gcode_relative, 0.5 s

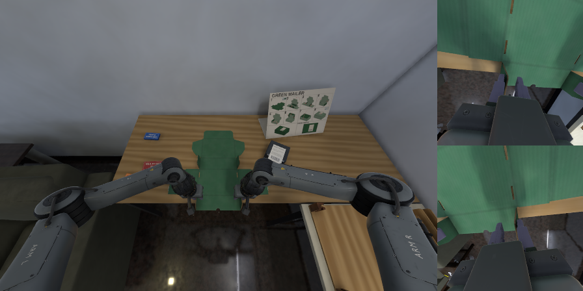R 409 -103 71, 1 16 -99, 0 -99 -16, 30. L 410 105 71, 0 -16 -99, 0 -99 16, 26. Base. Head 0 57. Camera 230 0 827, 54 0 -84, 0 -100 0

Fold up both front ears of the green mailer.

T1 G91 G1 X0.3 Y34.5 Z-20.2 A8.8 B0.1 C0.0 S23.6
T2 G91 G1 X0.1 Y-34.6 Z-20.1 A-8.8 B0.0 C0.0 S24.2
